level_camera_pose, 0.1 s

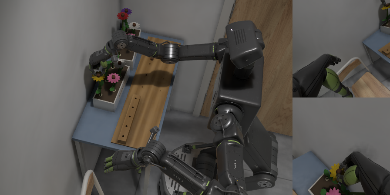R -163 1251 1084, 1 99 -10, -100 1 -1, 7, tips 15 31 124, 15 63 125, 7 43 73, -10 40 65, -21 39 59. L -21 1183 567, 0 100 0, 97 0 -25, 96, tips 15 12 123, 21 -106 124, 4 -106 125, -13 -107 122, -28 -104 102. Base. Camera 2254, 4 80 60, 100 -5 0
R459813521501599490400501499007t500500500i500500500m500500500r500500500l500500500 L495796392500600500597500475096t500500500i500500500m500500500r500500500l500500500 B500500500

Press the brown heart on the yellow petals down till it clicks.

R459812521501599490400501499000t500505499i500497499m500500498r500501498l500500498
